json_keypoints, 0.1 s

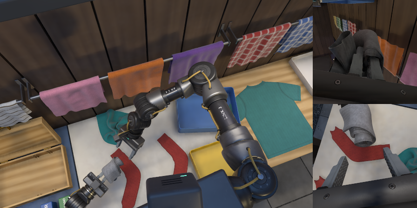R 389 47 245, -22 48 -85, 91 42 0, 70. L 352 131 192, 43 -90 0, 88 42 22, 9. Camera 111 17 1284, 38 -17 -91, -39 -92 0
{"right": {"points": [415.4, -10.6, 346.6, 347.8, 27.9, 244.7, 429.6, 65.8, 244.7]}, "left": {"points": [300.6, 239.9, 191.7, 364.9, 137.6, 195.4, 338.9, 125.2, 188.8]}}

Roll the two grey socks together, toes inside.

{"right": {"points": [415.4, -9.1, 346.6, 347.8, 29.2, 244.6, 429.5, 67.2, 244.5]}, "left": {"points": [302.7, 240.7, 191.9, 364.6, 137.1, 195.2, 342.1, 126.6, 189.5]}}
